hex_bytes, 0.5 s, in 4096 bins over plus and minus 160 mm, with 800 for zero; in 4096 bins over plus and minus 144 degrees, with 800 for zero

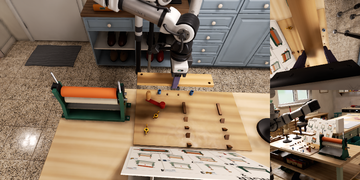R 142 512 433, 0 100 -1, 6 1 100, 55. Base. Camera 707, -2 80 60, 100 2 0

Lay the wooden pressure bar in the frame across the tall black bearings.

D777E654D80080080093C800800800
